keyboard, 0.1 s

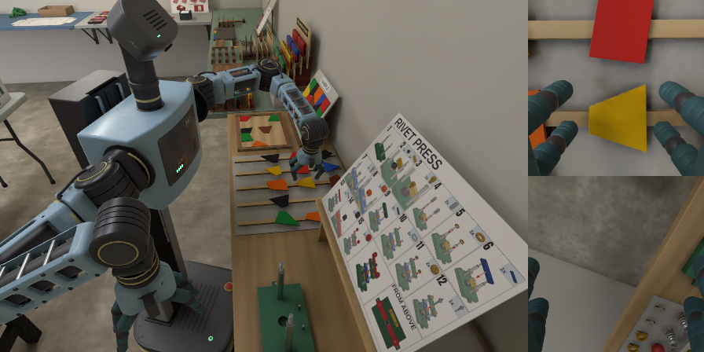R -182 518 254, -1 100 0, 87 0 50, 112, tips 19 -66 131, 19 66 131, -19 66 131, -19 -66 131. L 151 704 880, -3 97 24, 100 1 9, 64, tips 18 40 131, 19 -40 131, -19 -40 131, -19 40 131. Base. Camera 747, 0 63 78, 100 0 0

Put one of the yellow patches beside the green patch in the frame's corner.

-
